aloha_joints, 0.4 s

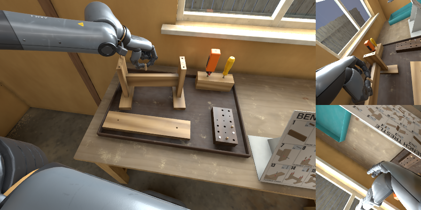R joints 90 115 -93 126 68 -34 -134, 615 -427 1238, 100 3 0, 0 0 -100, 90, tips 17 -7 124, 28 99 125, 6 100 124, -17 101 121. L joints 99 95 -103 130 84 -34 23, 544 198 1098, 5 -3 -100, -79 60 -6, 0, tips 17 -36 107, 25 -54 109, 6 -45 64, -13 -42 57. Torso joints 714. Base. Camera 120 21 1460, 57 17 -80, 29 -96 0
[1.732, 1.652, -1.795, 2.267, 1.470, -0.590, 0.399, 0.00, 0.017, -0.036, 0.107, 0.025, -0.054, 0.109, 0.006, -0.045, 0.064, -0.013, -0.042, 0.057, 1.564, 2.015, -1.615, 2.199, 1.186, -0.602, -2.337, 0.94, 0.017, -0.007, 0.124, 0.028, 0.099, 0.125, 0.006, 0.100, 0.124, -0.017, 0.101, 0.121, 0.714, 0.000, 0.000, 0.000]

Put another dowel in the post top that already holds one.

[1.653, 1.773, -1.758, 2.089, 1.852, -0.596, -0.127, 0.00, 0.019, -0.041, 0.105, 0.025, -0.048, 0.106, 0.006, -0.045, 0.064, -0.013, -0.041, 0.057, 1.563, 2.014, -1.615, 2.198, 1.186, -0.602, -2.336, 0.94, 0.016, -0.007, 0.124, 0.029, 0.100, 0.125, 0.006, 0.101, 0.125, -0.018, 0.100, 0.121, 0.714, 0.000, 0.000, 0.000]
